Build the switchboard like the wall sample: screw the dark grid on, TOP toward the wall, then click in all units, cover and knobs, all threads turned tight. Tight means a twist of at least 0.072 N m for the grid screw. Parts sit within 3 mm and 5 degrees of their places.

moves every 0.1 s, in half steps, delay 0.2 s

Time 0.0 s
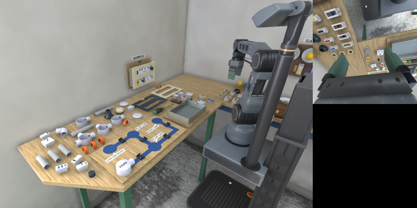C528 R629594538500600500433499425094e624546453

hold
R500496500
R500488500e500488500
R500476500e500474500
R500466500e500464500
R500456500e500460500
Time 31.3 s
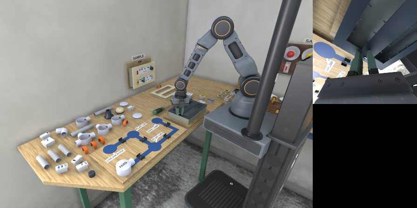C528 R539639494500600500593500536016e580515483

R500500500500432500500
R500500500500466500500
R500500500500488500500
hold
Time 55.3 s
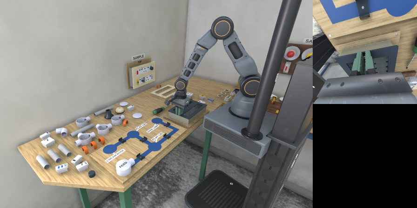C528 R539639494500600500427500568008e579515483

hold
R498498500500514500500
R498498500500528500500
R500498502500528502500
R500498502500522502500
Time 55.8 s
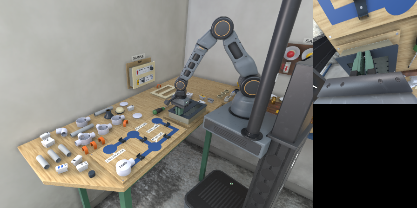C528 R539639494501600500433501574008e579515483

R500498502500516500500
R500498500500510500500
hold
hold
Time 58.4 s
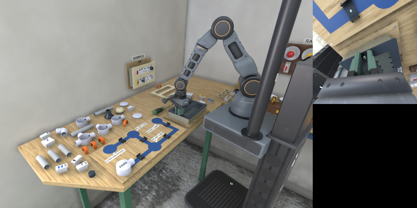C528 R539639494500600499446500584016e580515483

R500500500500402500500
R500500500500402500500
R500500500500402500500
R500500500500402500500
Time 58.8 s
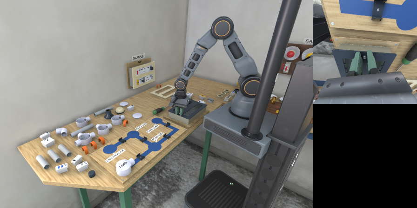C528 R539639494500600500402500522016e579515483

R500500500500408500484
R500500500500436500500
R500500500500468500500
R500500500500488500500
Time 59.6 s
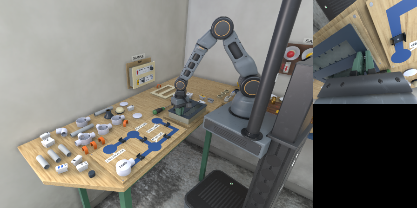C528 R539639494500600500416500446008e579515483

hold
R500500500500530500500
R500500500500560500500
R500500500500566500500
R500500500500558500500
R500500500500548500500
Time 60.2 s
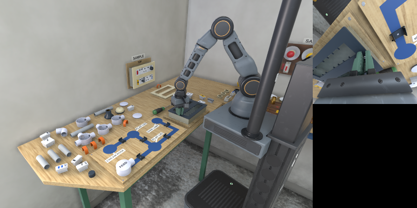C528 R539639494500600500406500466008e579515483

R500500500500540502500
R500500500500530502500
R500500500500520500500
R500500500500512498500
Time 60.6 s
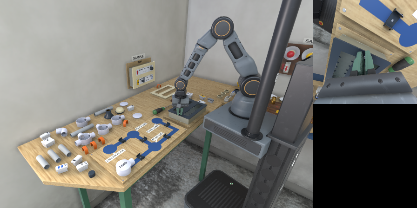C528 R539639494500600500400500503007e580515483

R500500500500504500500
hold
hold
R500500500500530500500
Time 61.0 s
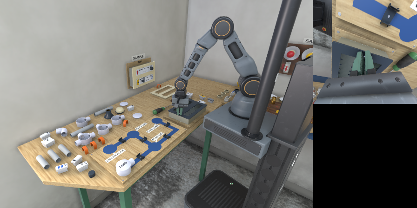C528 R539639494500600500401500513007e580515483

R500500500500560500500
R500500500500566500500
R500500500500558500500
R500500500500548500500
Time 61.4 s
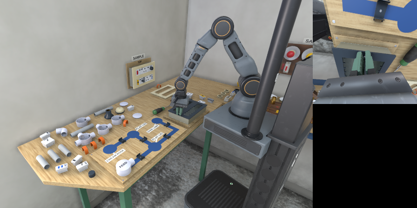C528 R539639494500600500411500545008e580515483

R500500500500538500500
R500500500500528500500
R500500500500520500500
R500500500500512500500
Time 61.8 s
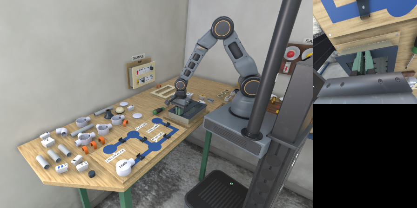C528 R539639494500600500428500570007e580515483

hold
hold
R500500500500500500517
hold
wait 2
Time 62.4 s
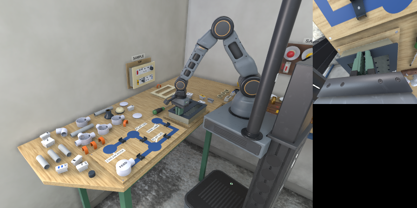C528 R539639494500600500432500573007e580515483

hold
hold
hold
hold
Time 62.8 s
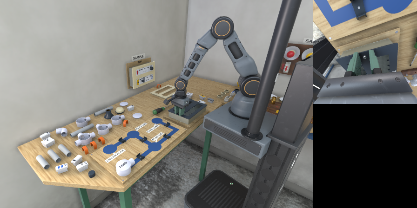C528 R539639494500600500432500573024e580515483

R500486508
R500474520500498500500
R504478546500484500500
R506490574500464500500
R506496594500446500500
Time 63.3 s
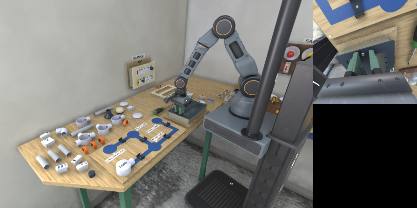C528 R539635497500600500430500572024e583513485

R508500604500432500500
R508500604502426500500
R508500600502426500500
R506500598502426500500
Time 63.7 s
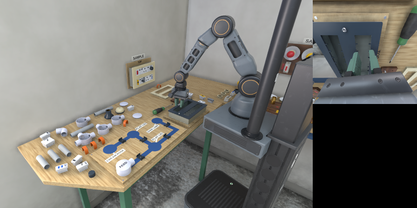C528 R540634515500600499409500542024e583515492

R506500600500426498500
R508500606500426498500
R508504608502430500500
R508518588502450500500
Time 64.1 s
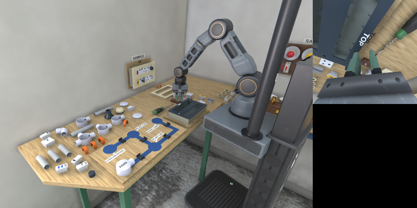C528 R542634541500600499402500479024e584521506

R504532562502472500500
R500538532502488500500
R500536508
R500520500500500500500
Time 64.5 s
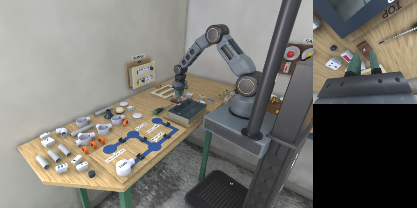C528 R544639558500600500414500449024e583528515

R500506498
hold
hold
R498510500
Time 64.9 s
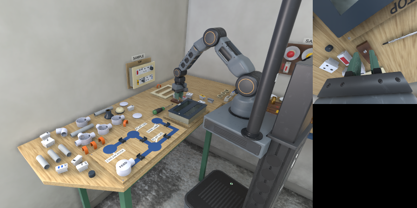C528 R544643558500600500414500449024e582530516

R498520502
R498524502
R500522500
R500516500
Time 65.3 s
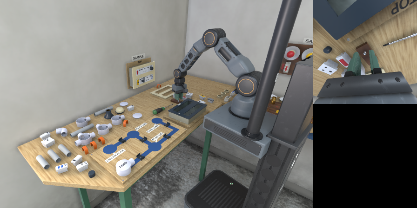C528 R544646558500600500414500449024e581532517

R500510500
R500506500
hold
hold
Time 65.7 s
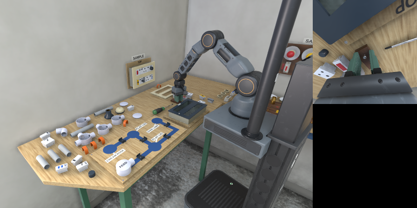C528 R544649558500600500414500449024e580534518

R500500500500500500476
hold
hold
hold
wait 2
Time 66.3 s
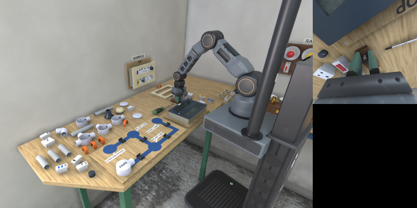C528 R544649558500600500414500449015e580534518

hold
hold
R500482500
R502462500
R508444494
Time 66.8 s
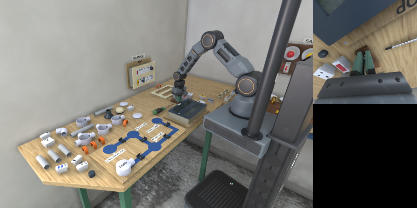C528 R544649558500600500414500449008e580534518

R516434486500496500500
R530444476500480500500
R540464468500460500500
R536482470500442498500
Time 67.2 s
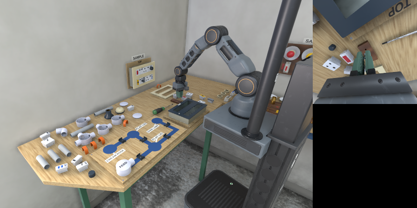C528 R546636556500600500416500446008e586523512

R530492476500432498500
R526496478500430500500
R526498478500430500500
R524498480500430498500
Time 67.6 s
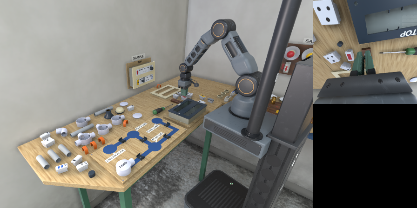C528 R554633550500600500448500414008e591518507

R524500480500430498500
R524500480500430500500
R524500480500430500500
R524500482500428500500
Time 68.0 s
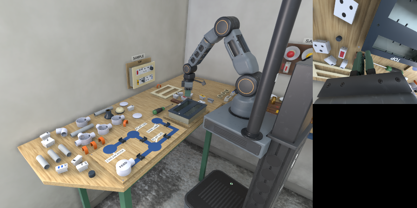C528 R559632545500600500499500400008e594515505

R524502480498428498500
R526500478500430498500
R526500478500432500500
R526500480500440500500
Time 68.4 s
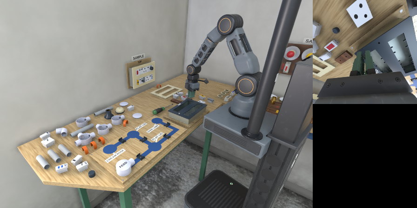C528 R564632541500600500546500411008e595513503

R522502482500452500500
R520504484500470500500
R516506486500484500500
R510506492
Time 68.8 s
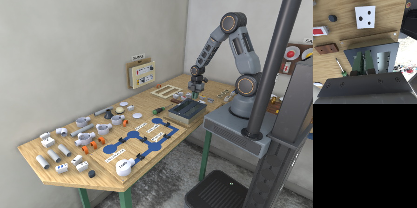C528 R569633536500600500580500440008e598511501

hold
R500500500
hold
hold
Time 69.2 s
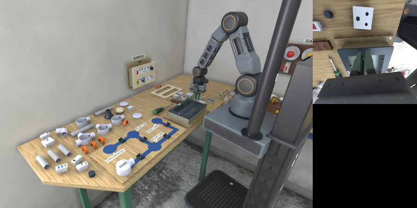C528 R572634534500600500584500446008e599511500

R500504498
R500506498
R498506498
R498506500
R500508500
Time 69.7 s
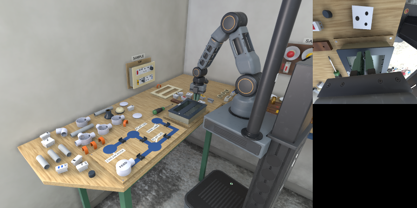C528 R571635534500600500584500446008e598511501

R500510500
R500510500
R500510500
R500510500
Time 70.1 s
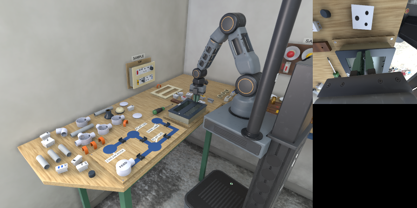C528 R571637534500600500584500446008e597512502

R500500500
hold
hold
hold
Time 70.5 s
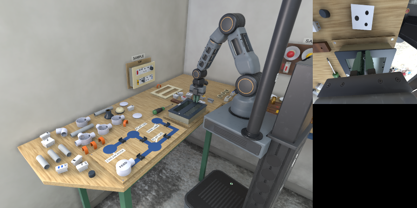C528 R571637534500600500584500446008e597512503

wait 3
R500502500
R500504500
R500506500
R500504500
R500504500
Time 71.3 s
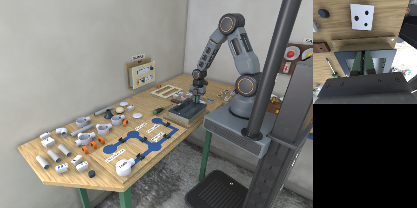C528 R571638534500600500584500446008e597513503

R500506500
R500506500
R500506502
hold
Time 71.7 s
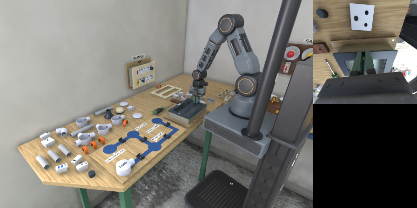C528 R572639534500600500584500446008e596513504

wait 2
R500504502
R500504500
hold
R498506502
hold
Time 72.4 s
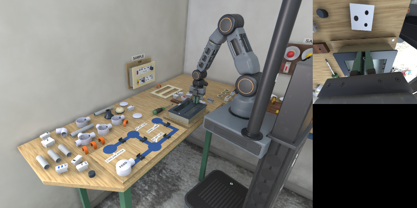C528 R572639534500600500584500446008e596513504

hold
R500506504
hold
R502504504
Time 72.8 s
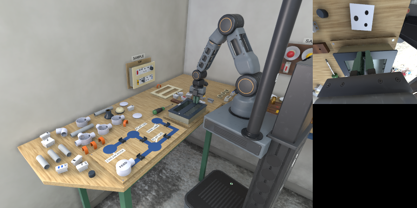C528 R572639534500600500584500446008e596513504

hold
R502506502
R504506502
R504506500
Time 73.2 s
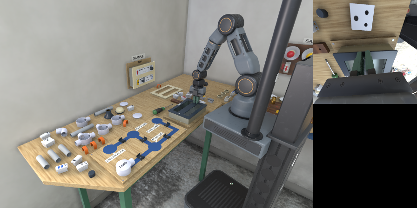C528 R572639534500600500584500446008e596513504

R502504498
R502506498
hold
R500506496
R498506496
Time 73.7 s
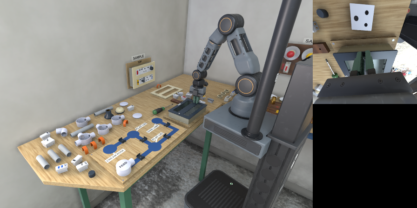C528 R572639534499600500584501446008e596513504

R498506498
R496506498
hold
R494506500
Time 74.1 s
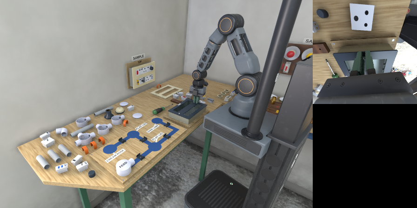C528 R572639534500600501584500446008e596513504

R494506502498498500500
hold
R494504504
R494504506
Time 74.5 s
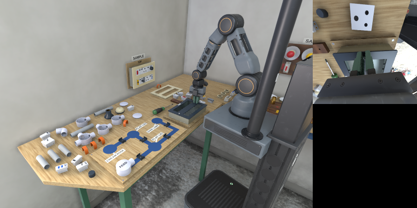C528 R572639534500600500585500447008e596513504

R496506506
R496506508
R498504506
R500504504
